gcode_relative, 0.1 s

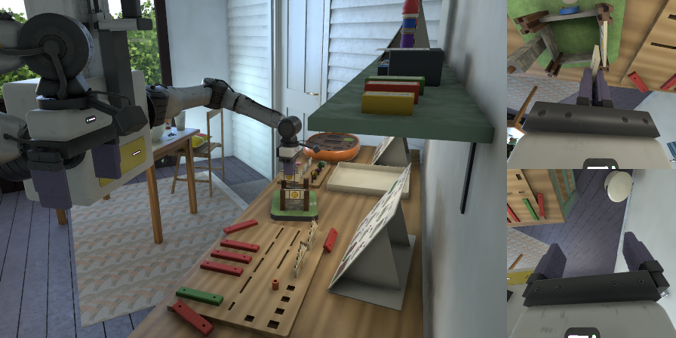R 312 -413 501, 0 0 -100, 0 -100 0, 94. L 404 576 171, 0 -1 -100, -12 -99 1, 5. Base. Camera 664 -821 690, -26 91 -34, 96 27 -2

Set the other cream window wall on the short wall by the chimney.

T2 G91 G1 X1.1 Y22.2 Z1.7 A0.1 B-0.1 C4.0 S0.0
